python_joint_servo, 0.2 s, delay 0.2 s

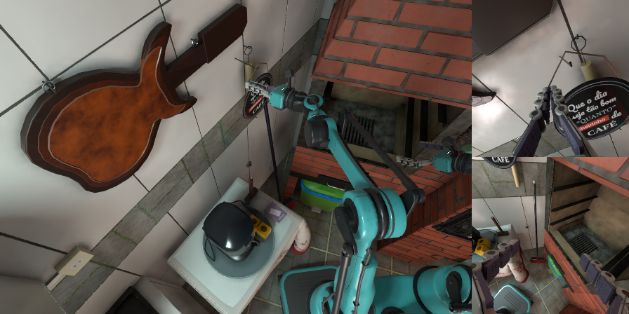R joints 25 0 137 45 62 121, 504 -225 1405, 69 36 -63, 40 -91 -8, 116. L joints -2 27 114 -77 48 64, 771 334 1586, 70 70 -17, 64 -71 -29, 2. Torso joints 504. Camera 57 427 2293, 51 0 -86, -12 -99 -7
right.servo_j([0.441, 0.004, 2.386, 0.783, 1.079, 2.120])
right.gripper.move(0.116)
left.servo_j([-0.040, 0.475, 1.992, -1.345, 0.838, 1.118])
left.gripper.move(0.002)
torso.move(0.504)

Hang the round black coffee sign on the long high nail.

right.servo_j([0.442, 0.002, 2.386, 0.783, 1.079, 2.119])
left.servo_j([-0.014, 0.537, 2.023, -1.347, 0.817, 1.121])
left.gripper.move(0.000)
